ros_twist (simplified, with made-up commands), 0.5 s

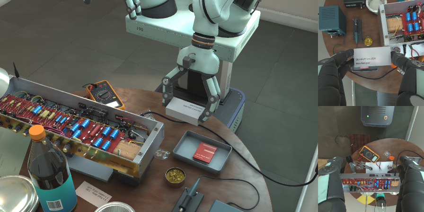R 528 -66 358, 0 0 -100, 0 100 0, 152, tips 0 -92 177, 15 90 178, -15 90 178. L 696 288 210, 43 0 -90, 0 -100 0, 95, tips 0 63 177, 15 -55 178, -15 -55 178. Camera 1426 608 949, -64 -36 -68, -48 88 -1

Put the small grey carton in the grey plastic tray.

right_twist: {linear: {x: 0.000, y: 0.000, z: 0.000}, angular: {x: 0.00, y: 0.00, z: 0.00}}
right_gripper: {position: 0.152}
right_thumb: {thumb_x: 0.000, thumb_y: 0.000, thumb_z: 0.000}
right_index: {index_x: 0.000, index_y: 0.000, index_z: 0.000}
right_middle: {middle_x: 0.000, middle_y: 0.000, middle_z: 0.000}
left_twist: {linear: {x: -0.051, y: 0.082, z: -0.182}, angular: {x: 0.00, y: 0.01, z: 0.00}}
left_gripper: {position: 0.081}
left_thumb: {thumb_x: 0.000, thumb_y: 0.000, thumb_z: 0.000}
left_index: {index_x: 0.000, index_y: 0.000, index_z: 0.000}
left_middle: {middle_x: 0.000, middle_y: 0.000, middle_z: 0.000}
